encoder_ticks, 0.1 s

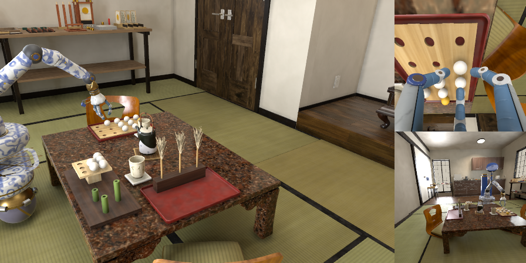R joints 2 45 14 84 -19 39 -40, 658 60 407, 25 -1 -97, 49 86 12, 46, tips 0 -31 147, 27 15 147, -27 15 147. Torso joints 45. Base. Camera 161 -1752 1099, 50 76 -40, 84 -54 2
2075,2560,2203,3002,1836,2487,1590,46,0,-31,147,27,15,147,-27,15,147,45,0,0,2048

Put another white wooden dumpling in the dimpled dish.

2071,2578,2199,2996,1832,2474,1593,40,0,-29,147,25,14,147,-26,14,147,45,0,0,2048
